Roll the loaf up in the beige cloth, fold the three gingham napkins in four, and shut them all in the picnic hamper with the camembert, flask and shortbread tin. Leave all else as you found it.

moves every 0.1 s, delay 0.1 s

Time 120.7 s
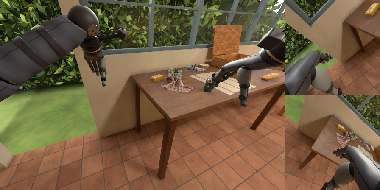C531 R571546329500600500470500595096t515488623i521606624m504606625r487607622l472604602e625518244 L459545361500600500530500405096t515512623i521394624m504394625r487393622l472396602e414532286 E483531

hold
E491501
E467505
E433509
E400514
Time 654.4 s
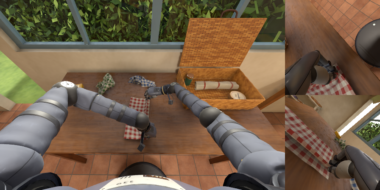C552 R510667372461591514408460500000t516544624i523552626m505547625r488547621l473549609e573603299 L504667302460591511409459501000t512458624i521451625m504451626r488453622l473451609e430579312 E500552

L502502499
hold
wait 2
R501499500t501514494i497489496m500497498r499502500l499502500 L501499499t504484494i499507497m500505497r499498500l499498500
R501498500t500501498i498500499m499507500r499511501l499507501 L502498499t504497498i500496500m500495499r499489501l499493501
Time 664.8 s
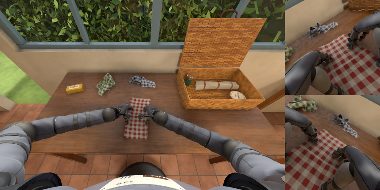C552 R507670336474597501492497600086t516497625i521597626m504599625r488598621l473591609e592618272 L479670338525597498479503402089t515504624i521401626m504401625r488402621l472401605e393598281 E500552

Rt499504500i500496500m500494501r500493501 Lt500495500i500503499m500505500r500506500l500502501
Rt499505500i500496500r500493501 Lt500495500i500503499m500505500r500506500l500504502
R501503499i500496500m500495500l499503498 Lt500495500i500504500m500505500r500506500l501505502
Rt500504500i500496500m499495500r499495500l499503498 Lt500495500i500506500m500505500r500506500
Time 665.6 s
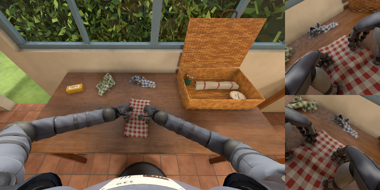C552 R507670336474597501492497600068t515506624i521587626m504590625r488588621l473587610e592618272 L479670338525597498479503402066t515493624i521413625m504412625r488414621l473413609e393598281 E500552

Rt500504500i500496500m500495500r500495500 Lt500496500i500505500m500505500r499505500l500505500
Rt500504500i500496500m500495500r500495500 Lt500496500i500505500m500505500l500504500
Rt500504500i500495500m500495500r500495501 Lt500496500i500505500m500505500r500505500l500504500
Rt500504500i500495500m500495501r500495501 Lt500496500i500505500m500505500r500505500l500505500
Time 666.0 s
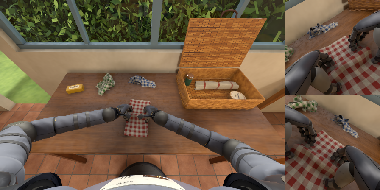C552 R507670336474597501492497600057t515511624i521581626m504584625r488583621l472591609e592618272 L479670338525597498479503402054t515488624i521420625m504419625r487419621l473419609e393598281 E500552

Rt500504500i500495500m500495501r500495500 Lt500496500i500505500m500505500
Rt500504500i500495500m499495500 L500502499499499500500t500496500i500505500m500505500r500505500l500504500
Rt500504500i500494500m499495500r499495500 Lt500496500i500505500m500505500r500505500l500504500
Rt500504500i500494500m499495500r499495500 Lt500496500i500505500m500505500l500505500
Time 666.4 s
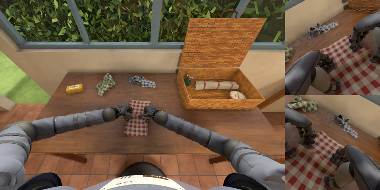C552 R507670336474597501492497600047t515516624i521575626m505580625r488579621l472591609e592618272 L479670338525597498479503402043t515483624i521427625m504425625r488422621l473424609e393598281 E500552

Rt500504500i500494500m500495500 Lt500496500i500505500m500505500r500505500l500505500
Rt500504500i500494500m500495500r500495500 Lt500496500i500505500m500505500r500505500l500505500
Rt500504500i500494500m500495500 Lt500495500i500505500m500505500l500505500
Rt500504500i500494500m500495500r500496501 Lt500495500i500505500m499505500r500504500l500505500
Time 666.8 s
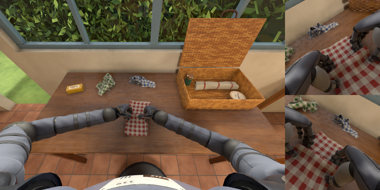C552 R507670336474597501492497600036t515520625i521567626m504574625r487574621l472591609e592618272 L479670338525597498480503402032t515479624i521433625m505430625r488427621l473431609e393598281 E500552

Rt500504500i500494500m500495500r500496501 Lt500495500i500505500m499505500r500504500l500505500
Rt500504500i500494500m500495500r500496500 Lt499495500i500505500m500505500r500504500l500505500
Rt500504500i500494500m500495500r500495500 L499502500t499495500i500505500m500505500r500504500l500505500
Rt500504500i500494500m500495500r500495500 Lt500495500i500505500m500505500r500504500l500505500
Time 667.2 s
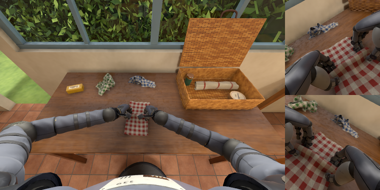C552 R507670336474597501492497600025t515525625i521560626m504569625r488570622l472591609e592618272 L479670338525597498480503402021t515473625i521439625m504435625r488432621l472437609e393598281 E500552

Rt500505500i500493500m499495500r500496500 Lt500495500i500505500m500505500r500504500l500505500
Rt500505500i500493499m499495500r500496500 Lt500494500i500505500m500505500r500504500l500505500
Rt499505500i500492498m500495500r500496500 Lt500494500i500506500m500505500r500504500l500506500
Rt499505499m500495500r500496500 Lt500494500i500506500m500506500r500504500l500506500
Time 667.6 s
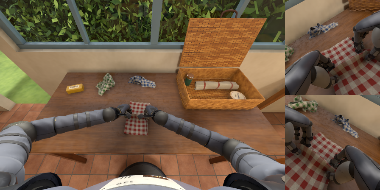C552 R507670336474597501492497600014t516529625i521552626m504564625r488565621l472591609e592618272 L479670338525597498480503402011t515468625i521445626m504439626r488436621l472443609e393598281 E500552

R502504499499501500500t499506499m500495500r500496500 Lt500493499i500507498m500506499r500504500l501506500
Rt500506499m500495500r499496501 Lt500492499m500507499r500504500
Rm500495500r499496501 Lt500496499m500507499r500504500
Rt500505500m500495500r500496500 Lt500491498i500503499m500503499r500508500
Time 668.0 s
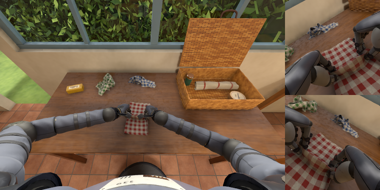C552 R506670336474596501492497600006t515532625i521549625m504559625r488560621l472591609e592618272 L479670338526597498480503402004t515466626i521452625m504443626r488442621l473450610e393598281 E500552

Rt500506500m500495500r500495500 Lt501484495i499506498m500504498r500510500
Rt500505499i500501500m500494499r500495500 Lt502477492i499509496m500505497
R502505499t500506498i500498499m500498499r500492500 Lt502476491i498511495m500506497
Rt501513496i499494498m500497498r500493500
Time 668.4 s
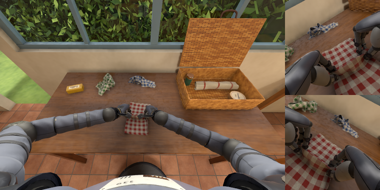C552 R506670336474596501492497600004t515534626i521549625m504555626r488555621l472591609e592618272 L479670338526597498480503402003t515466626i522451625m504444626r488450622l473451609e393598281 E500552

Rt502519494i499490497m500496498l501499500
Rt502521493i499489496m500495498r500498499
Rr500498499
Rl500498500
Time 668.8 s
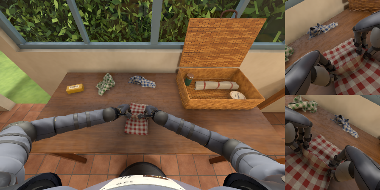C552 R506670336474596501492497600001t515536625i522550625m504554625r488548621l473589609e592618272 L479670338526597497479503402001t514463625i520450626m504445625r488453621l473451609e393598281 E500552

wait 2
Rl500499500 L498502501
R502504500
Rl500499500
Rm500495498l500499500
Rl500499500
Rl500499500
Rl500499500
Ri497489495l500499500 L498501501
Rl500499500
R502503500l500499500
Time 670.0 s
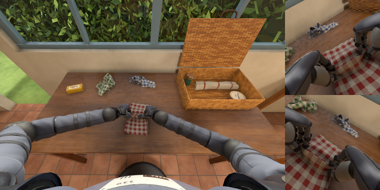C552 R506670336473596500492497600001t515536625i522550626m504553625r488547621l473584609e592618272 L479670338526597497480503402001t514463625i520450626m504445625r488453621l473451609e393597281 E500552

Rl500499500
Rl500499500
Rl500499500
hold
Rl500499500
hold
Rl500499500
Rl500499500
hold
Rl500499500
hold
Rl500499500
Rl500499500
Rl500499500
Rl500499500
Rl500499500
Rl500499500
Rl500499500
Rl500499500
Rl500499500
Rl500499500 L499501501
R502502501l500498500 L499500501
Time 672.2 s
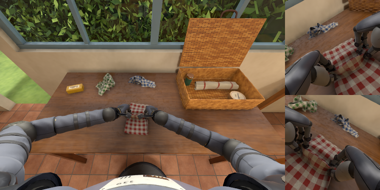C552 R506670336473596500492498600001t515536625i521550626m504553625r488547621l472578609e592618272 L479670338526597497480503402001t514463625i520450626m504445625r488453621l473451609e393597281 E500552

R502498501 L499496501
R502493501 L498492501
R501488500l500499500 L499487501t502481494i499512496
R500485500l500499500 L500485500t502487496i500509497m500502499
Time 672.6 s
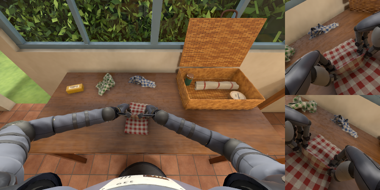C552 R507668336474597500493498600000t515537625i521551626m504553625r488547621l472576609e593618272 L479668338525597497480502402001t514463625i520449626m504446625r488453621l473451609e392597281 E500552

R501485500499500500500l500498500 L500484500t502489497i500509497
R501485500e505494507 L500485500499500499500
R500485500 L500484500e496489505
R500484500500500501500l501499500 L500484500
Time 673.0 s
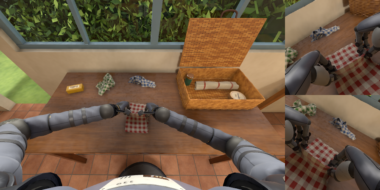C552 R507661336474597500493499600000t515537625i521551626m504553625r488547621l472574609e594616274 L479661338526596497480502402001t515464625i521450626m504446625r488453621l473451609e391594282 E500552

R500484500 L500484500
R500484500l500499500 L500485499
R500485500499500500500 L500485500
R501485500l500499500 L500485500499500500500
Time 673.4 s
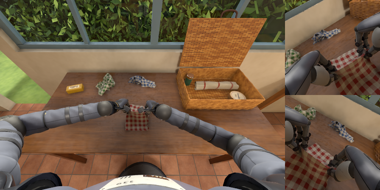C552 R507654336473596499493499600000t515537625i521551626m504553625r488547621l472573609e595614275 L479654338526596497480502402001t514464625i521450626m504446625r488453621l473451609e389590283 E500552

R501485500 L500485500
R500484500l500499500 L500484500
R500484500 L500484500
R500484500l500499500 L500485500
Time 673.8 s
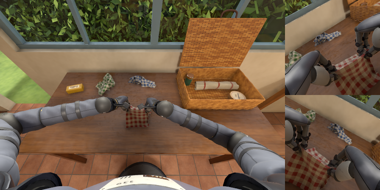C552 R507648336473596499493499600000t515537625i521551626m504553625r488547621l472572609e595613277 L479647338526596496480501402001t514464625i521450626m504446625r488453621l473451609e388587284 E500552

R500485500499500501500 L500485500
R500485500l500499500 L500484500499500500500
R501483501e503493509 L500483500
R502480502500499500500l500499500 L502481501e498490505
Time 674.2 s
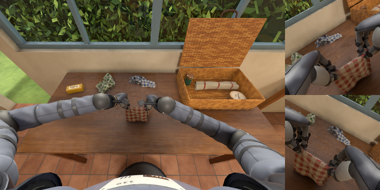C552 R507641336472596498493500600000t515537625i521551626m504553625r488547621l472571609e595611279 L479640338526596495480500402001t514464625i521450626m504446625r488453621l473451609e387584284 E500552

R503478503 L503479502500500499500e499488506
R505476504500499500500l500499500 L504475503500499499500
R506474504 L505474503
R506474504500498500500 L506473503
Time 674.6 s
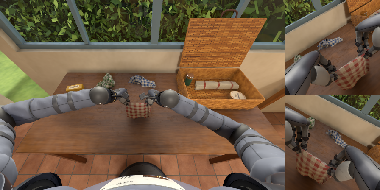C552 R509631337472596498492500600000t515537625i521551626m504553625r488547621l472571609e597607283 L480631339527596495481501402001t514464625i521450626m504446625r488453621l473451609e386580287 E500552

R506473505l500499500 L506473503500499500500
R505473505499499501500 L505473503
R505473505499499501500 L505473503499499500500
R505473505500498500500l501499500 L505473503500499499500
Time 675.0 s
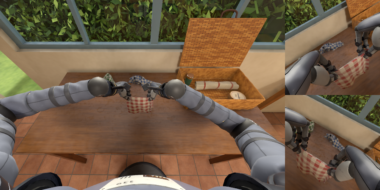C552 R511619339471596497490500599000t515537625i521551626m504553625r488547621l472570609e598603287 L482619340527596496482500402001t514464625i521450626m504446625r488453621l473451609e388576290 E500552

R506473504 L506473503500498499500e504487509
R506473504500499501500 L505473503
R505475504 L505474503500499500500
R505476505500499500500 L505476503500499500500
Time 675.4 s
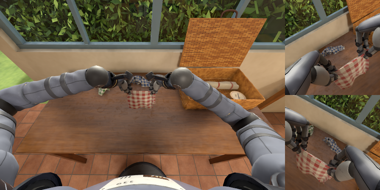C552 R513609341471596496488500599000t515537625i521551626m504553625r488547621l473569609e599598291 L485609341528596496484500401001t514464625i521450626m504446625r488453621l473451609e390571294 E500552

R503481504500499500500 L504481503
R502489502 L502489502
R501496500
R500498500
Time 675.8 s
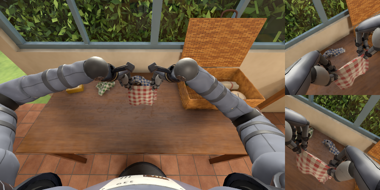C552 R515601342471596496487500599000t515537625i521551626m504553625r488547621l473569609e599594294 L486601342528596496485500401001t514464625i521450626m504446625r488453621l473451609e392568297 E500552

R500499500
hold
hold
L500499500
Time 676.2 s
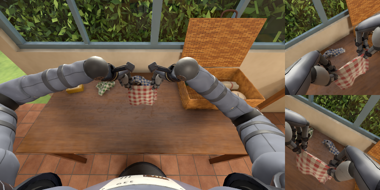C552 R515601342471596496487500599000t515537625i521551626m504553625r488547621l473569609e599594294 L486601342528596496485500401001t514464625i521450626m504446625r488453621l473451609e392568297 E500552

hold
hold
hold
hold
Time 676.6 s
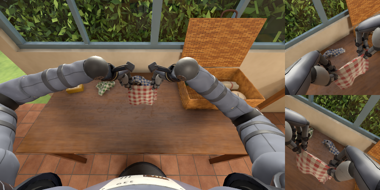C552 R515601342471596496487500599000t515537625i521551626m504553625r488547621l473569609e599594294 L486601343528596496485500401001t514464625i521450626m504446625r488453621l473451609e392568297 E500552

hold
B499500500
B491500500
L500500499 B477500500
B461500500
B451500500
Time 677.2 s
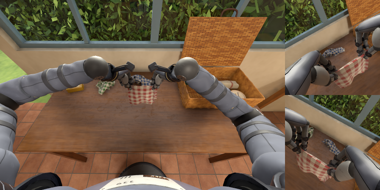C553 R515602342471596496487501599000t515537625i521551626m504553625r488547621l473569609e599594291 L486601342528596496485500401001t514464625i521450626m504446625r488453621l473451609e392567293 E500552

B448500500
B450500500
B459500500
B474500500
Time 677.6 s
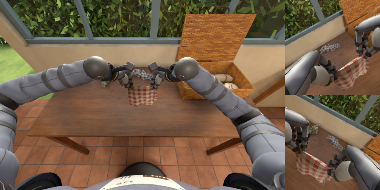C552 R515601343471596497487499599000t515537625i521551626m504553625r488547621l473569609e599594296 L486600343528596497485501401001t514464625i521450626m504446625r488453621l473451609e392568299 E500552

hold
B499500496
B501500489
B501500481
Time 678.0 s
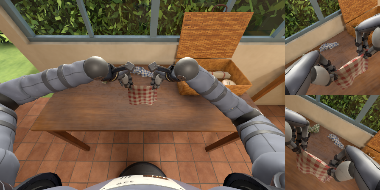C552 R515601343471596496487500599000t515537625i521551626m504553625r488547621l473569609e599594295 L486600343528596496485501401001t514464625i521450626m504446625r488453621l473451609e392568298 E500552

B501500475
R502499498 B500500468
L501500500 B500500462
B500500456
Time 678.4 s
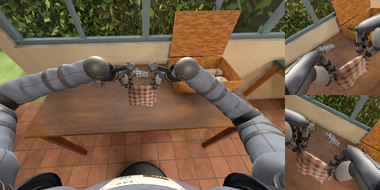C552 R515601343471596496487500599000t515537625i521551626m504553625r488547621l473569609e599594294 L486601343528596496485500401001t514464625i521450626m504446625r488453621l473451609e392568297 E500552

B500500450
B500500444
L501499499 B500500439
B500500435
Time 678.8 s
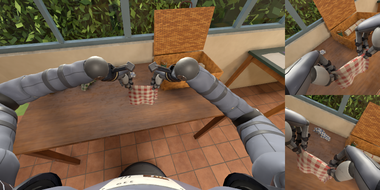C552 R515601342471596496487500599000t514537625i521551626m504553625r488547621l473569609e599594294 L487601342528596496485500401001t514464625i521450626m504446625r488453621l473451609e392568297 E500552

R501500500 L501500500 B500500431
B500500427
B500500423
R501499499 B500500420
